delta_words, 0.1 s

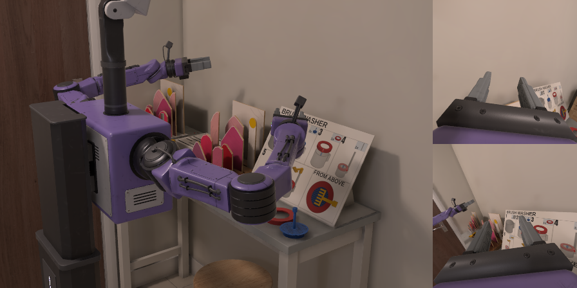R 210 456 1605, 11 -5 99, 99 11 -11, 59. L -33 407 2162, 99 -15 6, 7 3 -100, 58. Base. Camera 1595, 0 32 95, 100 0 0

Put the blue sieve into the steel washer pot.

R right 20 down 52 away 2 tipnear 5 cw 10 tipleft 6 close 7 L right 6 down 41 away 26 tipnear 5 ccw 11 tipleft 2 close 5 B500500500
